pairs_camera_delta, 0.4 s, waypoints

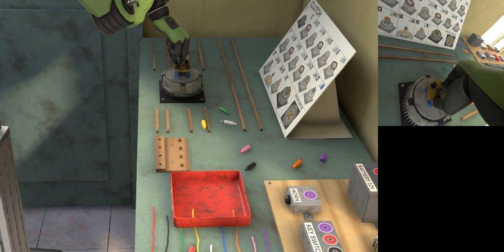R -37 -204 1671, -4 84 54, 79 36 -49, 0, tips 17 37 123, 16 57 124, 6 44 69, -10 40 61. Base. Camera 814, 3 -85 -53

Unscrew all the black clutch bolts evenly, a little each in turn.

position x=+2 y=+0 z=+0 rotation rx=-4.4 ry=-40.4 rz=-26.9 grip=+1 thumb thumb_x=-2 thumb_y=+12 thumb_z=-4 index index_x=+2 index_y=-12 index_z=-4 middle middle_x=+0 middle_y=+0 middle_z=-5 ring ring_x=+0 ring_y=+1 ring_z=-4 | base forward=+0 left=+0 turn_left=+0.0
